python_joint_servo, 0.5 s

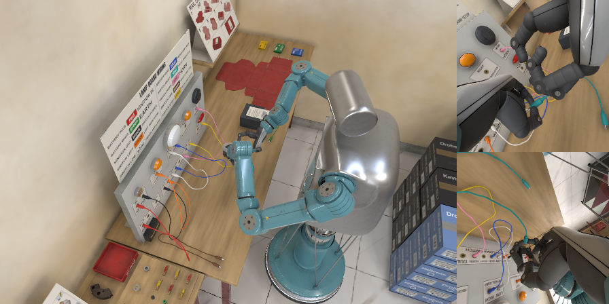R joints 83 47 -97 132 25 -41 -64, 465 -40 236, 92 37 -12, -35 64 -69, 13, tips 17 27 107, 17 66 108, 7 44 74. L joints 54 16 -54 104 37 -83 23, 482 0 161, 0 0 -100, -76 65 0, 0, tips 17 -36 105, 19 -56 107, 7 -43 64. Torso joints 353. Base. Camera 200 877 1329, 20 -61 -77, -95 -32 0
right.servo_j([1.450, 0.819, -1.691, 2.302, 0.437, -0.708, -1.115])
right.gripper.move(0.013)
right.move_thumb(0.017, 0.027, 0.107)
right.move_index(0.017, 0.066, 0.108)
right.move_middle(0.007, 0.044, 0.074)
left.servo_j([0.937, 0.285, -0.934, 1.824, 0.650, -1.442, 0.400])
left.gripper.move(0.000)
left.move_thumb(0.017, -0.036, 0.105)
left.move_index(0.019, -0.056, 0.107)
left.move_middle(0.007, -0.043, 0.064)
torso.move(0.353)
base.move(0.000, 0.000, 0.000)

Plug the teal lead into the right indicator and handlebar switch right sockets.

right.servo_j([1.378, 0.766, -1.681, 2.310, 0.277, -0.643, -1.154])
right.move_middle(0.007, 0.044, 0.073)
left.servo_j([1.044, 0.351, -0.855, 1.727, 1.017, -1.404, -0.023])
left.move_thumb(0.019, -0.050, 0.098)
left.move_index(0.022, -0.041, 0.098)
left.move_middle(0.007, -0.044, 0.063)
